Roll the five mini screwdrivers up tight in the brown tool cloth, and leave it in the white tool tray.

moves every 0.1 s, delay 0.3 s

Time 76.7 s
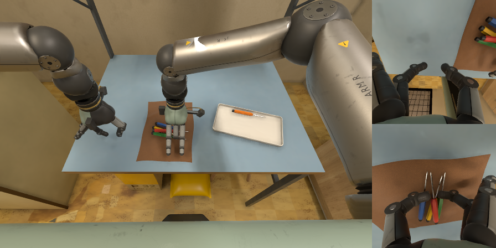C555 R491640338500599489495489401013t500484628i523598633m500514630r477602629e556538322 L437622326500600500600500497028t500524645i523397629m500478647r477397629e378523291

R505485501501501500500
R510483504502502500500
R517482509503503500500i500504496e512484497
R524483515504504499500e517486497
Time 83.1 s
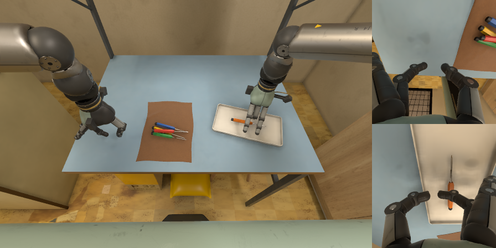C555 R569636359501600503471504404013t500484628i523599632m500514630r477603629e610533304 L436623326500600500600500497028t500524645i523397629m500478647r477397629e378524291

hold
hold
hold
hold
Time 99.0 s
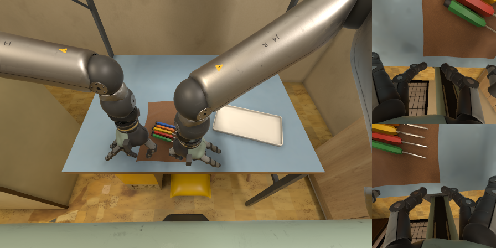C555 R501632308497600509600504495028t500476645i523603629m500522647r477599632e563520317 L461632311502599488600497494028t500524645i523397629m500478647r477397629e395527307

Rt500472495r500504496
Rt500484496
Rt500491497r500502498
Rm500502499
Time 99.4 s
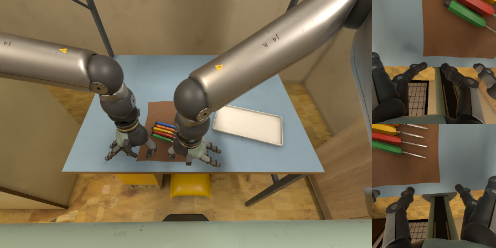C555 R501632308497600509600504495089t500447650i523602629m500554651r477600632e563520317 L461632311502599488600497494028t500524645i523397629m500478647r477397629e395527307

R500499500500503500500t500501499m500498499 L498498501501500500500
R499498502499508500500t500506500m500494500 L491495507502500500500
R498497503499513500500t500509500m500491500 L485491512502500500500
R497496503499515500500t500510500m500490500 L483490515503500501500
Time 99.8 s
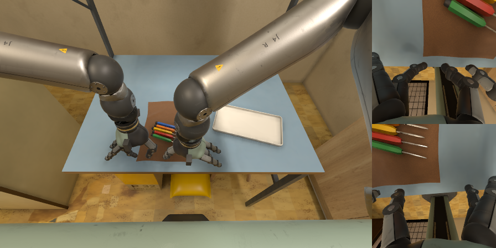C555 R501632308497600509600504495126t500426645i523602629m500573647r477602629e563520317 L461632311502599488600497494028t500524645i523397629m500478647r477397629e395527307

R497497503499515500500t500510500m500490500 L483490515503500501500
R499497504499515500500t500508500m500489500 L483490514503499501500
R499497504499515500500t500507500m500489500 L483490514503499501500
R498497503499515501500t500506499m500489499e498499499 L483490514503500501500
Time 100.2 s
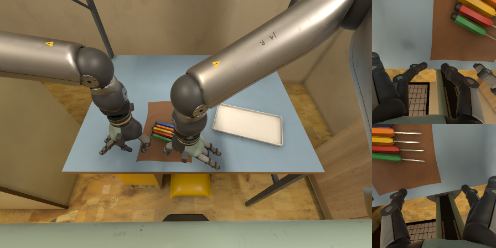C555 R500631310498600508597504478113t500433645i523602629m500564647r477602629e562520318 L456629316502600491600497494028t500524645i523397629m500478647r477397629e391526303

R497497503499515501500t500506499m500489499 L483490514503500501500e492494490
R498496504499514500500t500507499m500489495 L483490514503500501500e493494491
R498496504499515500500t500508500m500489491 L483490515503500501500e493497492
R498497504499515500500t500509500m500489487 L484490515503500500500e493496491
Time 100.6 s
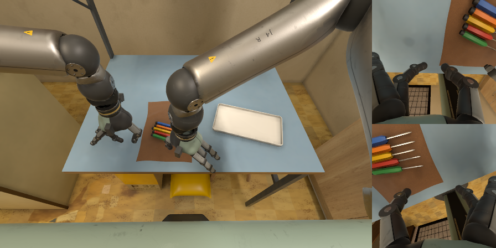C555 R499630312499600507590503456092t500442646i523602629m500551647r477602629e562520318 L448625323501600495600498495028t500524645i523397629m500478647r477397629e385524299

R498497504499515500500t500509497m500489488 L486491512502500500500e495497493
R499497503499515500500t500509494m500490492 Le498498497
R499498504499514500500t500509491m500490496 L499498500
R498499504499514501500t500509489m500490499
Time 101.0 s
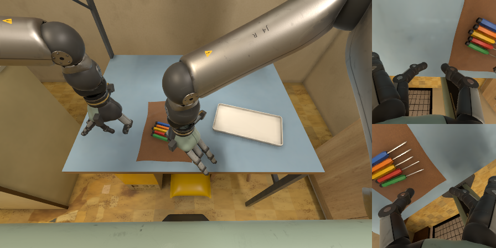C555 R498629314500600505578503437070t500449645i523602629m500537638r477602629e561520318 L441621330501600499600499495028t500524645i523397629m500478647r477397629e382522294

R498499504499515501500t500510488m500489500
R498500504499515500500t500510491m500490500
R498501504499515500500t500508495m500495500
R497501504500515500500t500507499m500496500
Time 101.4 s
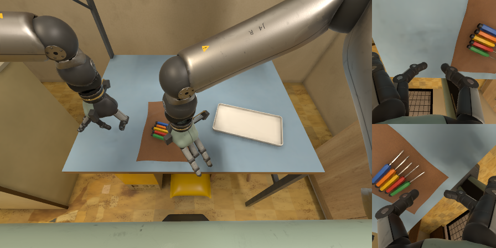C555 R497628316501600503564502424049t500460639i523602629m500526631r477602629e561522318 L438620331501600500600499495028t500524645i523397629m500478647r477397629e381521293

R498501505499515500500t500506501
R498502505499515500500t500507501
R498502505499514500500
R497502504499514500500t500505500
